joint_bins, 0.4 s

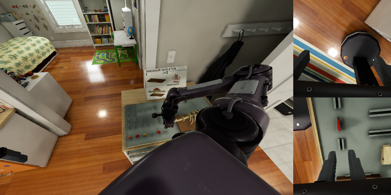R joints 71 90 -107 126 -59 -20 59, 270 -353 943, 0 0 -100, 87 -49 0, 20. L joints 146 53 -135 117 -80 29 144, 420 276 1220, 0 0 -100, 0 -100 0, 110. Torso joints 878. Base. Head -40 48. Camera 115 -52 1588, 51 -43 -75, -64 -77 0

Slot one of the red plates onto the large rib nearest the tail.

115 94 123 113 142 116 143 47 129 129 128 129 128 128 129 255 128 128 128 128 128 128
